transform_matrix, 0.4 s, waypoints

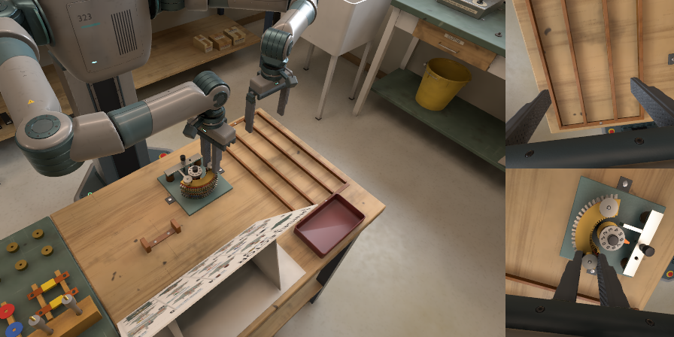R 554 43 87, 0 0 -100, -99 -17 0, 23. L 520 282 112, 0 0 -100, 0 -100 0, 128. Base. Camera 1067 -339 821, -44 48 -76, 66 75 9
right matrix: 0.172 -0.985 0.002 0.554 -0.985 -0.172 -0.001 0.043 0.001 -0.002 -1.000 0.087; gripper: 0.023
left matrix: 1.000 0.001 0.003 0.520 0.001 -1.000 0.000 0.282 0.003 0.000 -1.000 0.112; gripper: 0.128
base: 0.000 0.000 0.000

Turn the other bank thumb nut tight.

right matrix: 0.145 -0.989 0.001 0.554 -0.989 -0.145 -0.003 0.042 0.003 -0.001 -1.000 0.086; gripper: 0.016
